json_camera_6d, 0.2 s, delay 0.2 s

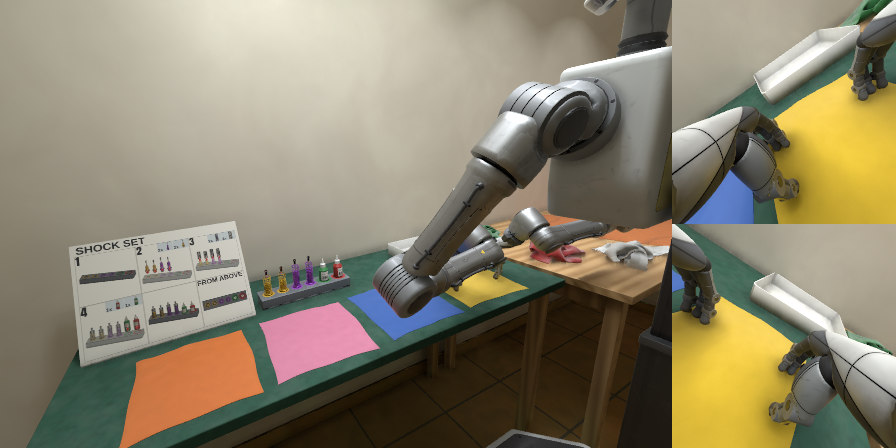R 537 170 1072, -3 97 23, -39 -22 89, 51, tips 13 18 134, 25 83 135, 6 88 135, -11 84 131. L 379 196 1009, 13 95 29, 39 22 -89, 51, tips 13 -18 134, 25 -83 135, 6 -87 135, -11 -84 131. Base. Camera 482, -6 -97 -25
{"right": {"position": [0.537, 0.170, 1.072], "rotation": [-0.921, 0.066, -0.385, -0.390, -0.220, 0.894], "gripper": 0.051, "thumb": [0.013, 0.018, 0.134], "index": [0.025, 0.083, 0.135], "middle": [0.006, 0.088, 0.135], "ring": [-0.011, 0.084, 0.131]}, "left": {"position": [0.379, 0.196, 1.009], "rotation": [0.910, -0.235, 0.342, 0.392, 0.221, -0.893], "gripper": 0.051, "thumb": [0.013, -0.018, 0.134], "index": [0.025, -0.083, 0.135], "middle": [0.006, -0.087, 0.135], "ring": [-0.011, -0.084, 0.131]}, "base": [0.000, 0.000, 0.000]}

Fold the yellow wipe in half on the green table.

{"right": {"position": [0.538, 0.173, 1.071], "rotation": [-0.921, 0.063, -0.385, -0.390, -0.210, 0.897], "gripper": 0.043, "thumb": [0.014, 0.022, 0.134], "index": [0.025, 0.075, 0.135], "middle": [0.007, 0.088, 0.135], "ring": [-0.011, 0.075, 0.131]}, "left": {"position": [0.380, 0.199, 1.008], "rotation": [0.910, -0.235, 0.342, 0.391, 0.213, -0.895], "gripper": 0.040, "thumb": [0.014, -0.022, 0.134], "index": [0.025, -0.074, 0.135], "middle": [0.006, -0.082, 0.135], "ring": [-0.011, -0.075, 0.131]}, "base": [0.000, 0.000, 0.000]}
